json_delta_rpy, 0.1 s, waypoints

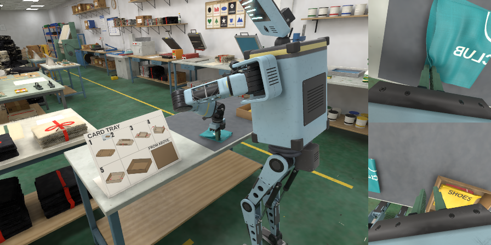R 478 -233 997, 0 0 -100, 50 -87 0, 20. L 310 130 820, 1 -7 -100, 17 -98 7, 5. Base. Camera -525 1073 1474, 71 -58 -40, -64 -76 -5

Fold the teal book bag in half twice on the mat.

{"right": {"position": {"x": 0.3, "y": 0.6, "z": 0.6}, "rotation": {"roll": 0.1, "pitch": 0.2, "yaw": -0.3}}, "left": {"position": {"x": -2.6, "y": -1.5, "z": -0.1}, "rotation": {"roll": 0.2, "pitch": 0.6, "yaw": -0.1}, "grip": 0.05}, "base": {"forward": -0.1, "left": 0.2, "turn_left": 0.0}}
